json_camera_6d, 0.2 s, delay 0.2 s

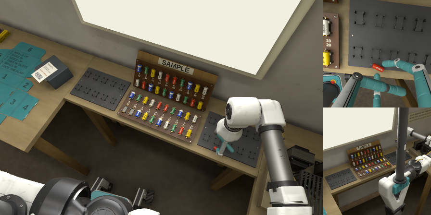R 228 147 858, 2 47 88, 68 64 -36, 49, tips 0 53 154, 17 10 200, -17 10 199. Base. Camera 873, -2 -47 -88
{"arm": {"position": [0.228, 0.147, 0.858], "rotation": [0.734, -0.605, 0.307, 0.678, 0.642, -0.358], "gripper": 0.049, "thumb": [0.000, 0.053, 0.154], "index": [0.017, 0.010, 0.200], "middle": [-0.017, 0.010, 0.199]}, "base": [0.000, 0.000, 0.000]}

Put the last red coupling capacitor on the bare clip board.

{"arm": {"position": [0.222, 0.157, 0.864], "rotation": [0.722, -0.616, 0.314, 0.691, 0.631, -0.353], "gripper": 0.049, "thumb": [0.000, 0.053, 0.154], "index": [0.018, 0.010, 0.200], "middle": [-0.017, 0.010, 0.199]}, "base": [0.000, 0.000, 0.000]}
